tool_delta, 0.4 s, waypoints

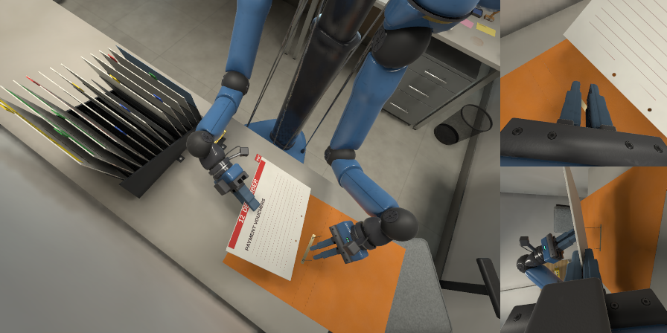R 76 618 133, 68 29 -68, -38 93 2, 6. L 265 655 12, -58 77 -25, -28 10 95, 13. Base. Camera 760, 10 92 37, 99 -11 0

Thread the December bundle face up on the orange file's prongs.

R482512524511515523494 L455492489515485494500 B500500500
